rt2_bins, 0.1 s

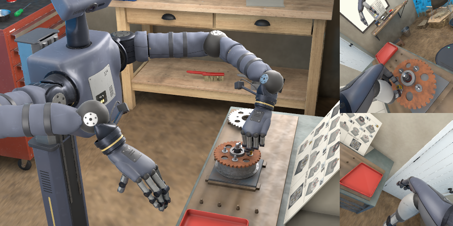R 468 -396 1106, 0 0 -100, 100 0 0, 96, tips 15 -12 123, 21 106 124, 4 106 125, -13 107 122, -28 104 102. L 586 84 968, 0 2 -100, 16 99 2, 1, tips 14 -34 124, 16 -57 126, 7 -44 71, -10 -40 64, -21 -39 57. Base. Camera 939 -1207 1826, -38 79 -48, 91 42 -4

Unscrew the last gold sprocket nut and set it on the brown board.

0 128 128 128 128 128 128 0 128 128 128 128 128 128 128 128 128 128 128 128 128 128 128 127 128 128 127 128 162 255 128 128 128 128 128 128 128 128 127 128 128 127 128 128 127 128 128 128
